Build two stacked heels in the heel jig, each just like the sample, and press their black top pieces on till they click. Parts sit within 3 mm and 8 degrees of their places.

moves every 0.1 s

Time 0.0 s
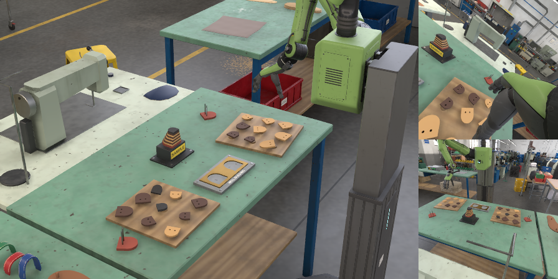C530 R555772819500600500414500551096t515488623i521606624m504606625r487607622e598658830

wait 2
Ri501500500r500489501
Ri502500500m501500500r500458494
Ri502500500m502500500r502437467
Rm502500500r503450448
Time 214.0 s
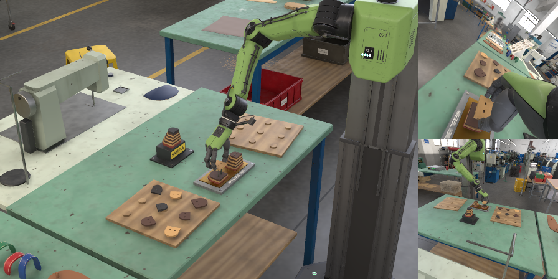C530 R504802732497600498433496426045t515514624i523574625m506576625r490543556e543703799

R500502500
hold
hold
R500500500500500500500
hold
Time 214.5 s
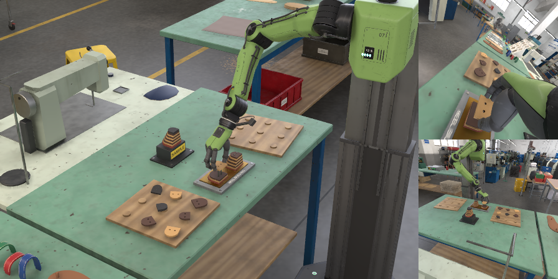C530 R504802732497600497433496426045t515514624i523574625m506576625r490543556e544703799

R501505499e500505500
R501513499e500513500
R500518500e500519500
R499518500e499518500
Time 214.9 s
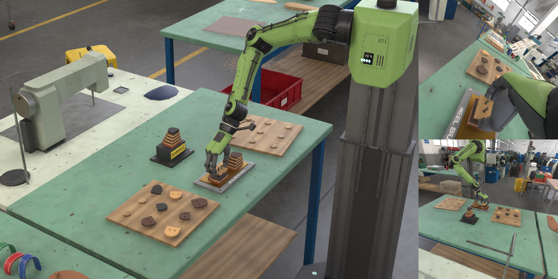C530 R504808732497600497433496426045t515514624i523574625m506576625r490543556e544708799

R500513499e499513500
Re500505500
hold
hold
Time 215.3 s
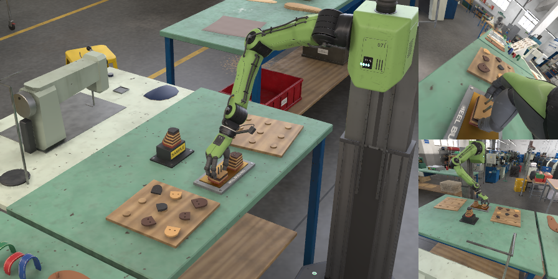C530 R504810732497600497433496426045t515514624i523574625m506576625r490543556e543712799

hold
hold
Rt501520497i499490498m501490498
R500499500t500503500i500498500m500498500
Rt500499500i500501500m500501500
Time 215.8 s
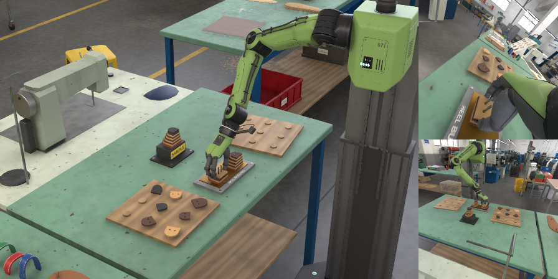C530 R504810732497600497433496426047t514513624i523574625m506576626r490543556e543711799

Rt500498500i500503500m499502500
Rt500498500i500504500m500503500
R500497501501500500500t500495500i500506500m500506500r500499502
R499486501504500498500t500491500i500511500m500511500r500499505
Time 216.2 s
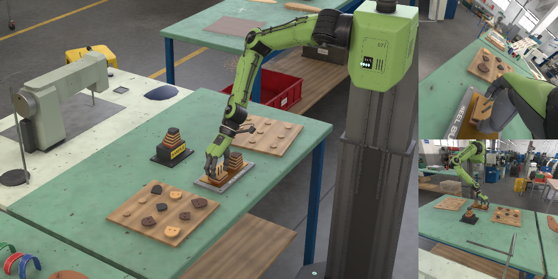C530 R504810732497600498433497426055t515510624i523579625m506580626r490543556e543710799

R499475499507501496500t500494500i500510500r500497506
R500472496511503499500m501505500r500498506
R502475495513505504500r500499505
R505477495512506509500t501501500r500500504
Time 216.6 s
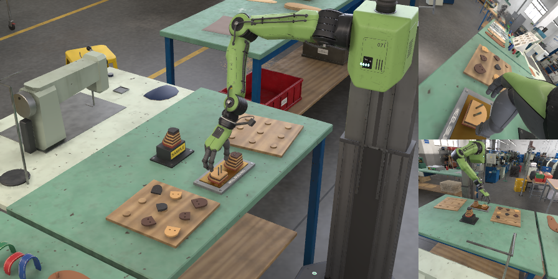C530 R504799732498599513429507430070t514504624i523589625m506589626r490540564e528692790

R506479497509507510500
R505487500504505507500
hold
hold
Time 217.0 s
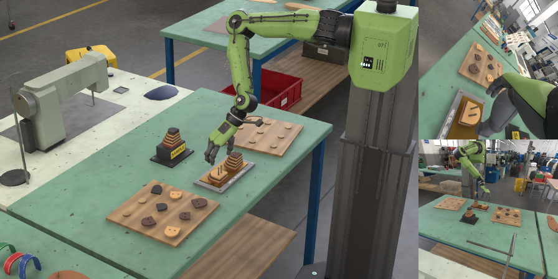C530 R505794731489597521424505435069t515505624i523589625m507589626r490540566e526690788

R499500501
Re499498498
Re497497497
Re496497495
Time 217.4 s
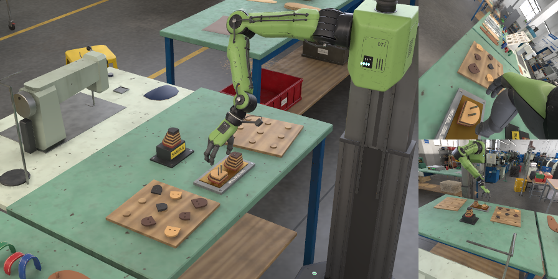C530 R505794732489597521424505435069t515505624i523589625m507589626r490540566e526690788

Re496498496
B500500501
B504500509
B510500523
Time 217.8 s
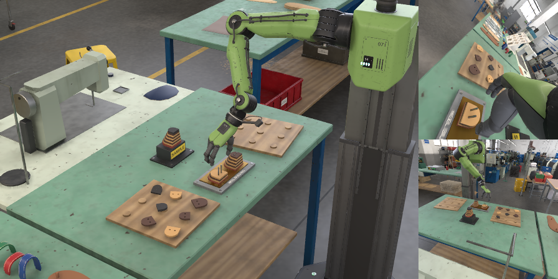C530 R505793729489597520425505434069t515505624i523589625m507589626r490540566e526691787

B516501540
R499500496 B521501554
B526502563
B529502569
